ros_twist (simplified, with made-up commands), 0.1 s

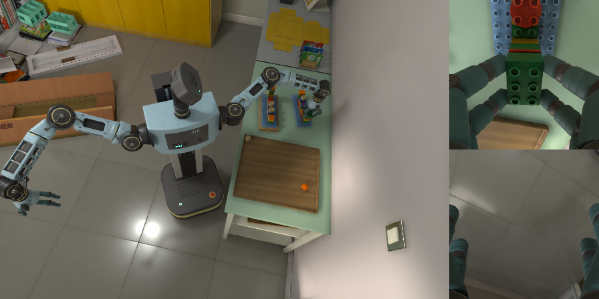R 214 -671 228, 0 0 -100, 0 100 0, 112, tips 19 -66 131, 19 66 131, -19 66 131, -19 -66 131. L 30 753 110, 0 0 -100, 28 96 0, 25, tips 19 21 130, 19 -20 130, -19 -21 130, -19 20 130. Base. Camera 747 -87 1358, -44 19 -88, 31 95 5

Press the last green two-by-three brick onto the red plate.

right_twist: {linear: {x: 0.000, y: 0.000, z: 0.000}, angular: {x: 0.00, y: 0.00, z: 0.00}}
right_gripper: {position: 0.112}
right_thumb: {thumb_x: 0.000, thumb_y: 0.000, thumb_z: 0.000}
right_index: {index_x: 0.000, index_y: 0.000, index_z: 0.000}
right_middle: {middle_x: 0.000, middle_y: 0.000, middle_z: 0.000}
right_ring: {ring_x: 0.000, ring_y: 0.000, ring_z: 0.000}
left_twist: {linear: {x: -0.010, y: -0.002, z: -0.037}, angular: {x: 0.00, y: 0.00, z: 0.00}}
left_gripper: {position: 0.010}
left_thumb: {thumb_x: 0.000, thumb_y: 0.021, thumb_z: 0.007}
left_index: {index_x: 0.000, index_y: 0.000, index_z: 0.000}
left_middle: {middle_x: 0.000, middle_y: 0.000, middle_z: 0.000}
left_ring: {ring_x: 0.000, ring_y: 0.000, ring_z: 0.000}
cmd_vel: {linear: {x: 0.000, y: 0.000}, angular: {z: 0.00}}
